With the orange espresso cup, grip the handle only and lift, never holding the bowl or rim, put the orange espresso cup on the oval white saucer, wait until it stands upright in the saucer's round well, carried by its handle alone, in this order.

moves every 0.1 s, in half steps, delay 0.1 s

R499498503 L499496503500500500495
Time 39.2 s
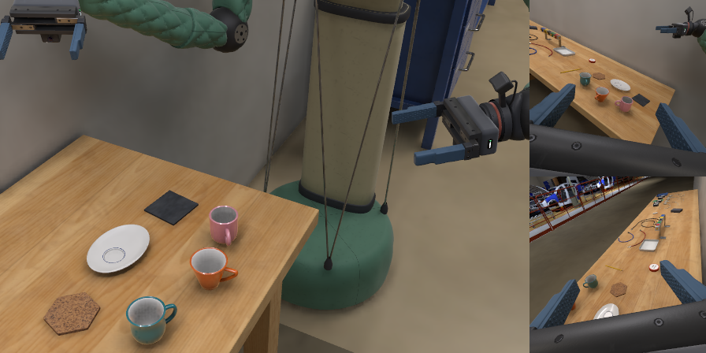C537 R408607473508526404400499492110e480648610 L560624443402517489489499599110e680630557

L481508497498504496500
L454524490499510492489
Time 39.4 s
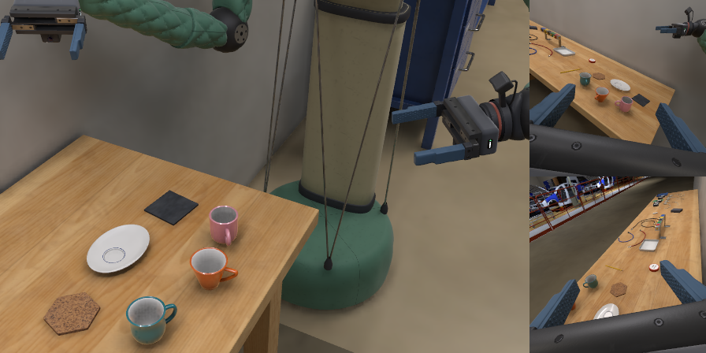C537 R408607473508526404400499492110e480648610 L560624443402518489489499599110e679630557

L430538480499514487500
L419546474497516484494
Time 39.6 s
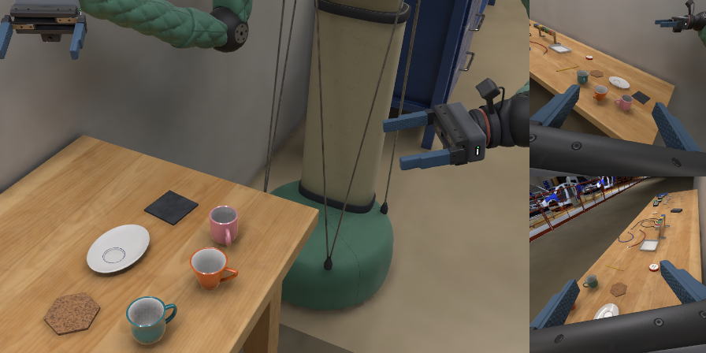C537 R408607473507526404400499492110e480648610 L554628442402521494494500600099e677630553

R497498503 L414546474496516482500
R498496505 L414546474496516482494
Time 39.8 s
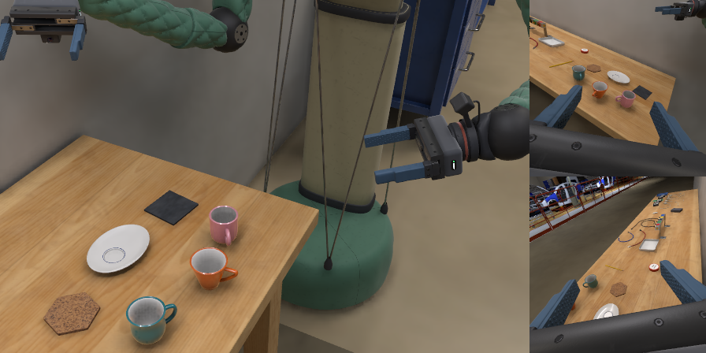C537 R408607472508526404400499492110e480648610 L545633438404527499500501600093e671629545

L415548476498518481500
L417546475498518481493
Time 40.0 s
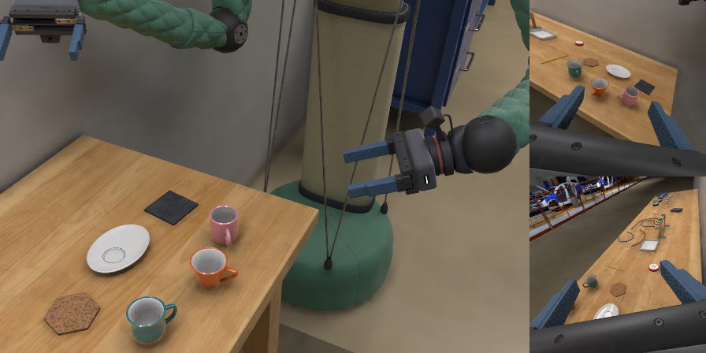C537 R408607472508526404400499492110e480648610 L536639435406532505506502600087e664629538

L415546476496516482500e401488428
L417548475496516482494e397486434
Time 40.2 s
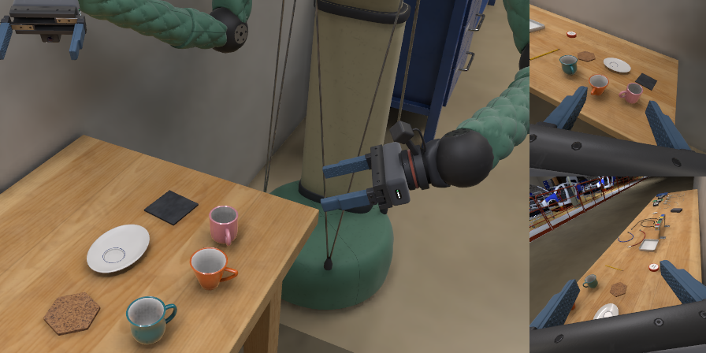C537 R408607473507526404400499492110e480648610 L527644432408539511513502599080e655627530

L415548476496518482500
L414548472496518482494
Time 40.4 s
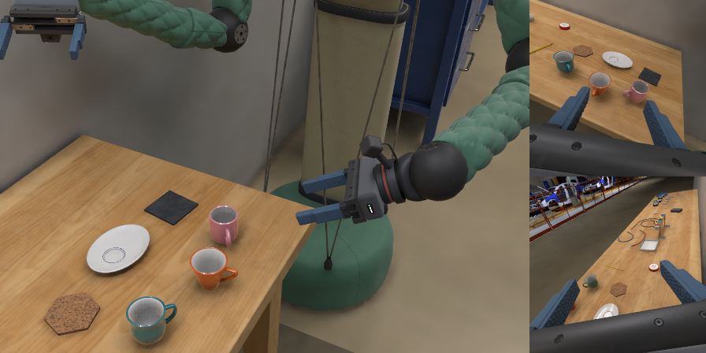C537 R408607473507526404400499492110e480648610 L518650430412544516519502598074e646626524

L416548473496516482500
L419546474496516482497
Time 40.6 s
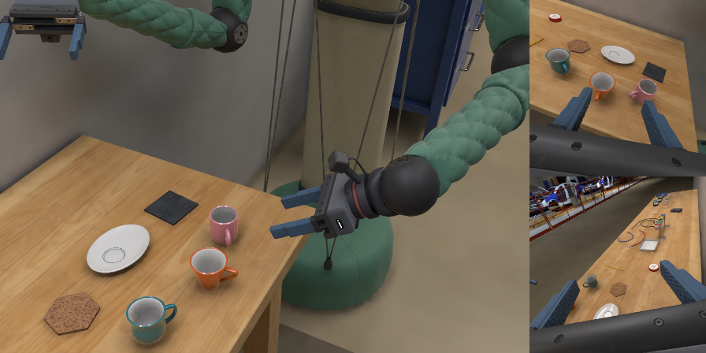C537 R408607473507526404400499492110e480648610 L509656426416550522526502597068e635623517

R502496504 L429540477497514484500
L442530482499512487500
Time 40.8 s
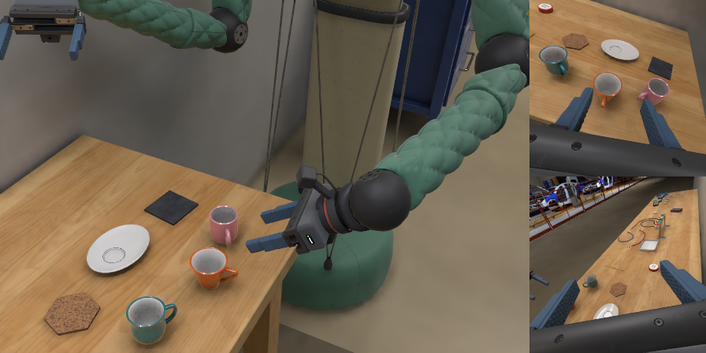C537 R408607473507526404400499492110e480648610 L500661423420555526532501595065e624620511

L463518490499508492500
L484504498
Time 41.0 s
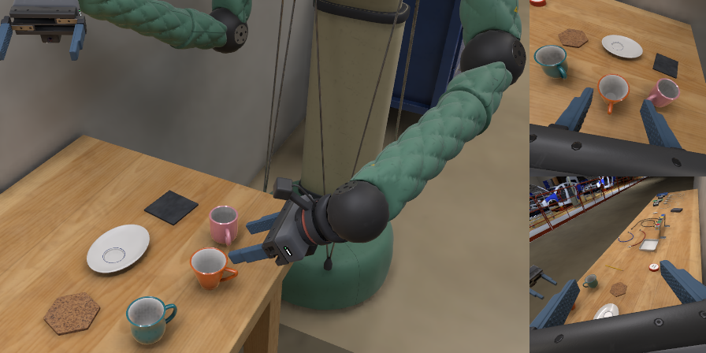C537 R408607473508526404400499492110e480648610 L495664421424558530536500593065e615617507

hold
hold
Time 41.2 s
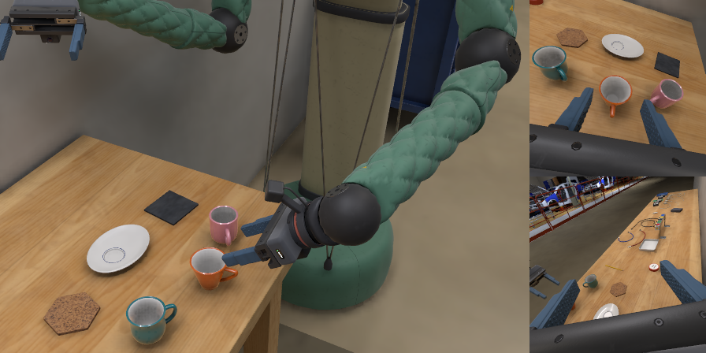C537 R408607473508526404400499492110e480648610 L494665421425558530537500593065e612615506

hold
L499498503
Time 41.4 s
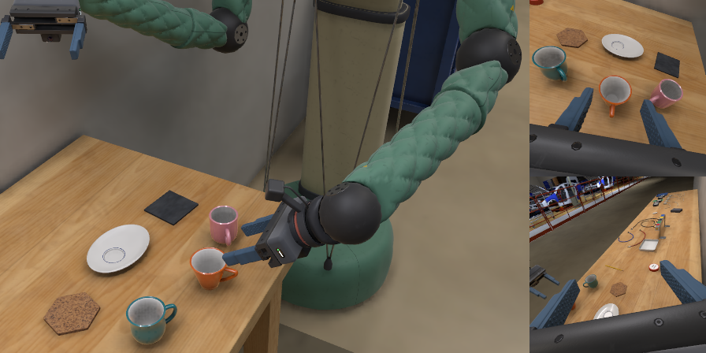C537 R408607473507526404400499492110e480648610 L494664421424558530537500593065e612615506

hold
R499498503 L497496503
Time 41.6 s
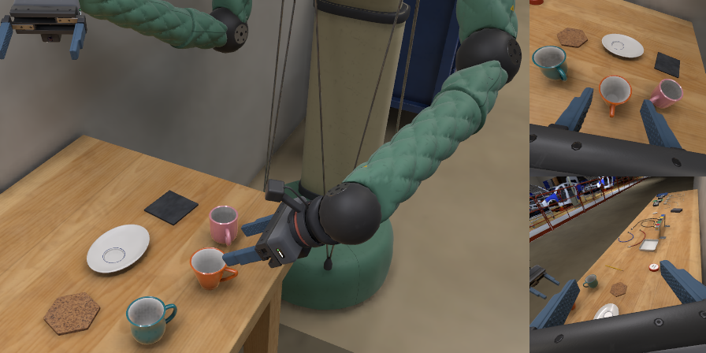C537 R408607473508526404400499492110e480648610 L494665421424558530536500593065e612615506

hold
hold
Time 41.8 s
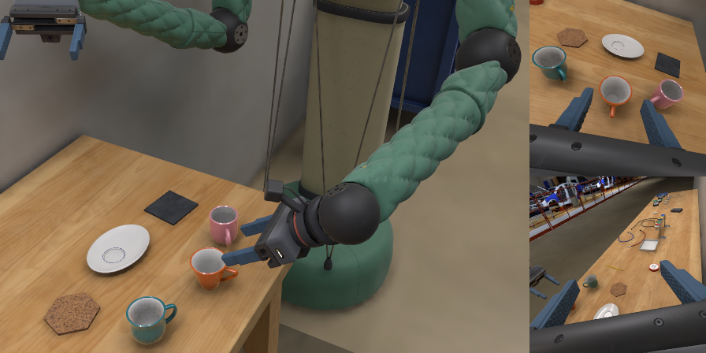C537 R408607473508526404400499492110e480648610 L493665421424558530536500593065e612615506

hold
L506524504499496498461
L511554504499494498500
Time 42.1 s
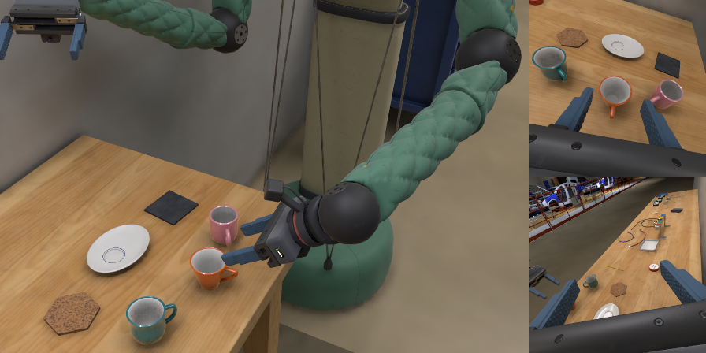C537 R408607473508526404400499492110e480648610 L493664421424558530536500593065e612615506

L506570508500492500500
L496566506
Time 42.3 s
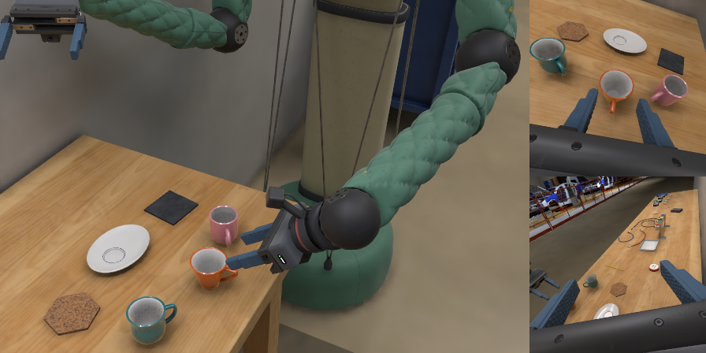C537 R408607473508526404400499492110e480648610 L495670422424559528534500594043e612617507

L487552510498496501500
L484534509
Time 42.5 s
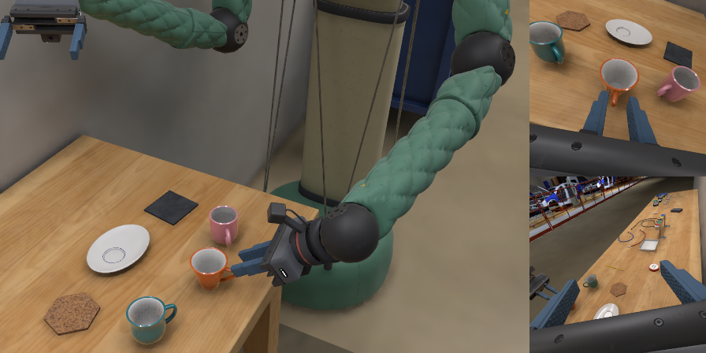C537 R408607473508526404400499492110e480648610 L494678422423559526532500595026e610618509

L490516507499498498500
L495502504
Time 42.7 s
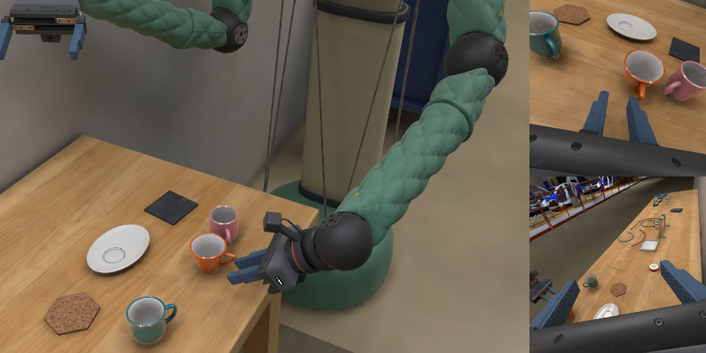C537 R408607473508526404400499492110e480648610 L493682423423559525531500595026e608619510

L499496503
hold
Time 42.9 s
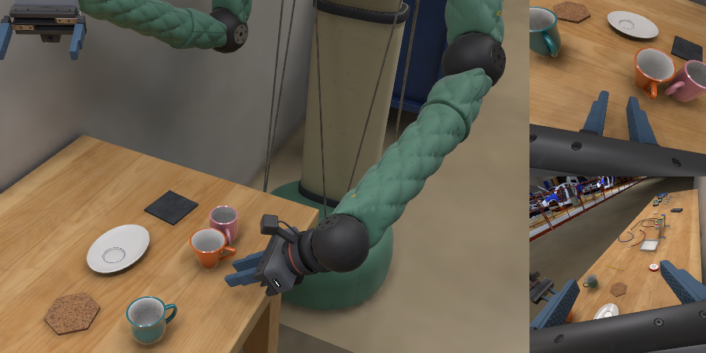C537 R408607473508526404400499492110e480648610 L492683423423559525531500595026e607619510

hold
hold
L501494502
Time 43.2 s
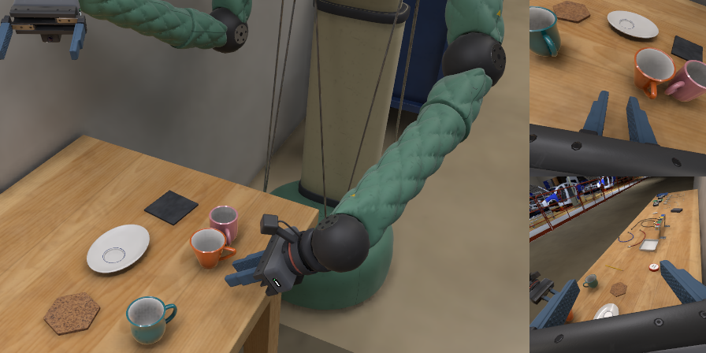C537 R408607473508526404400499492110e480648610 L492683423423559525531500595026e607619510

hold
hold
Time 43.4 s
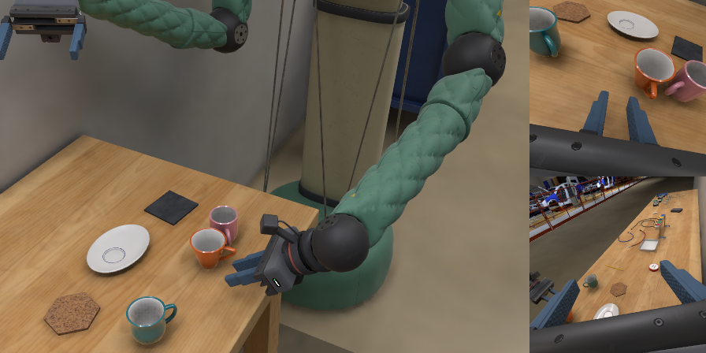C537 R408607473508526404400499492110e480648610 L492683423423559525531500595026e607619509

hold
L510482524e504510509
L517470545
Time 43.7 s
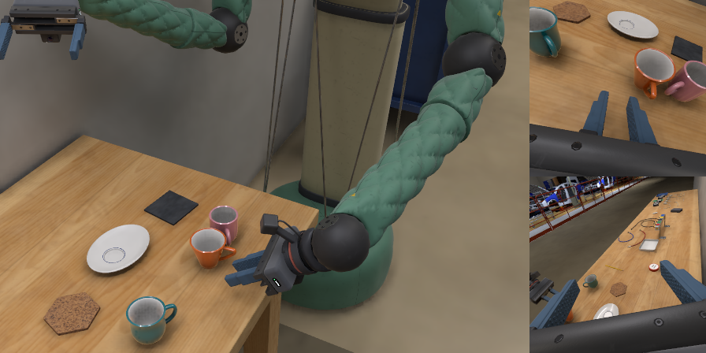C537 R408607473508526404400499492110e480648610 L492683423423559525531500595026e607619509

L520470557
L512476552
